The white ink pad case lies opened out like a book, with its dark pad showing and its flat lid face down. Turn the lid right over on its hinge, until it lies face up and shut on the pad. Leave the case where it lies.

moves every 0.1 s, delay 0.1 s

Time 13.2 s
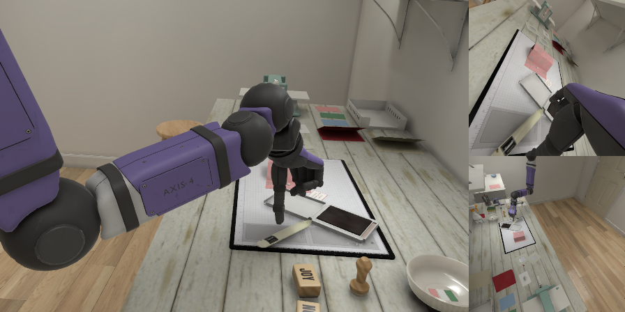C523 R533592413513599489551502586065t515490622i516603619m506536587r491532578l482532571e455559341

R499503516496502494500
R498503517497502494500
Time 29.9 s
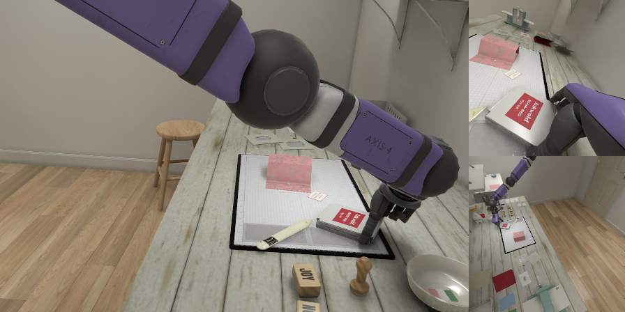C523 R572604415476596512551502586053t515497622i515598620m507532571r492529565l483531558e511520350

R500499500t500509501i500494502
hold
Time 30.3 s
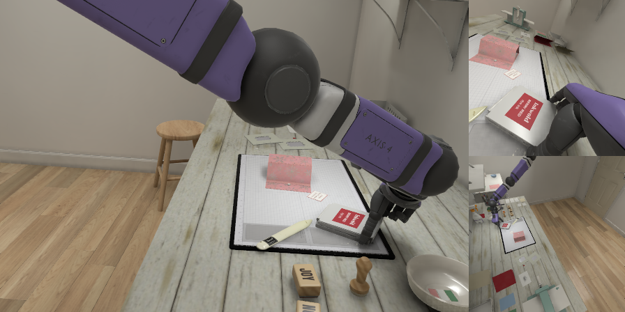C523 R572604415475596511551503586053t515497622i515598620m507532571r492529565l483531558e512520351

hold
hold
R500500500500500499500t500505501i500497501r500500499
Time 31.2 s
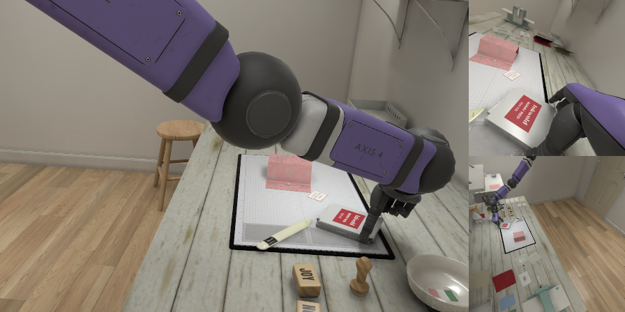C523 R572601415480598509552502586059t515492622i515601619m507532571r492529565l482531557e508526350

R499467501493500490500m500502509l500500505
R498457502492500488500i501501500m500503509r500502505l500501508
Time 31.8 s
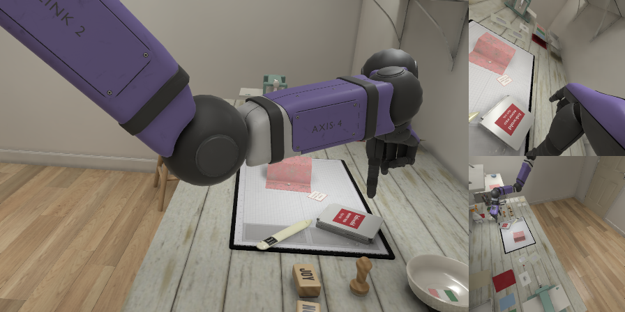C523 R572577415506599491553505585065t515490622i516604619m507536585r492531577l482532569e495538352

Rr500500501
hold
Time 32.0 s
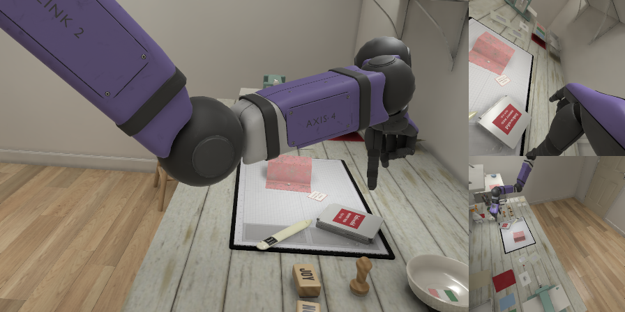C523 R572575415508599489553505585065t515490622i516604619m507536586r492532578l482532570e494538353

hold
hold
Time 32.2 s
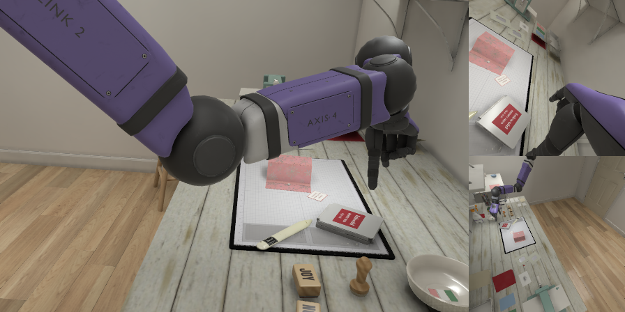C523 R572575415508599489553505585065t515490622i516604619m507536586r492531578l482532570e494538353

hold
hold
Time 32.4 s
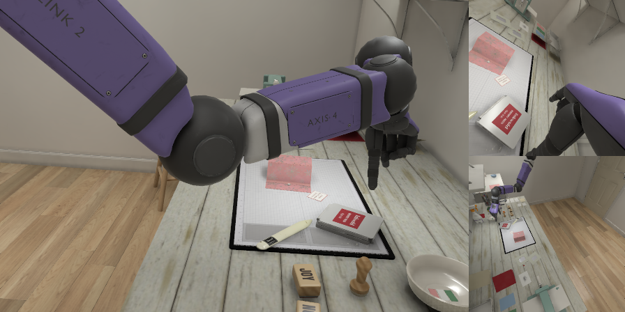C523 R572575415508599489553505585065t515490622i516604619m507536586r492531578l482532570e494538353

hold
hold
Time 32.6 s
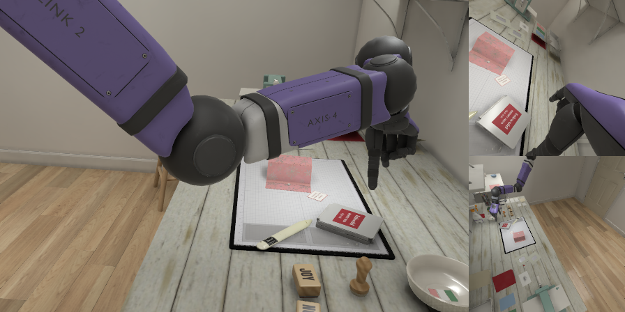C523 R572575415508599489553505585065t515490622i516604619m507536586r492531578l482532570e494538353

hold
hold
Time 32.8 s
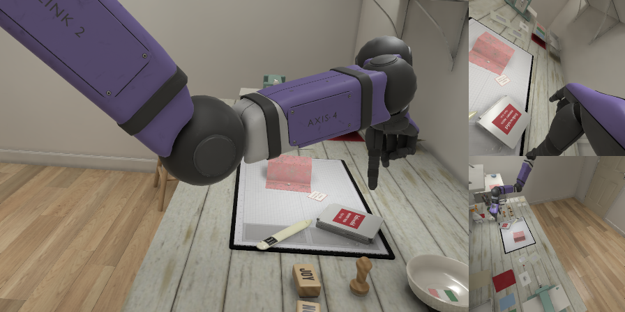C523 R572575415508599489553505585065t515490622i516604619m507536586r492531578l482532570e494538353

done
